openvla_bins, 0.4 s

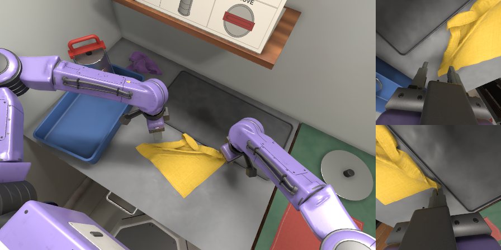R 150 118 781, -4 45 89, 88 -40 24, 2. L -109 15 775, -5 45 89, 21 88 -43, 50. Base. Camera 798, 4 -45 -89

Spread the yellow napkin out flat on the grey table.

128 128 128 128 128 128 0 131 128 131 127 133 138 119 128 128 128
